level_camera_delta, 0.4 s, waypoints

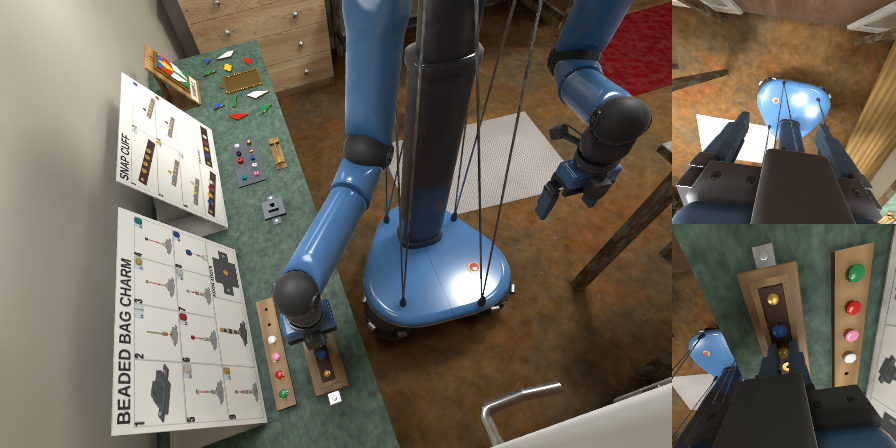R -126 782 253, 0 100 0, -96 0 -29, 16. L 405 674 478, 0 100 0, -97 0 -22, 94. Base. Camera 817, -9 82 57, 99 11 0

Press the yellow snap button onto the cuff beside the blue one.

R500508500500500500492 L500500500 B500500500
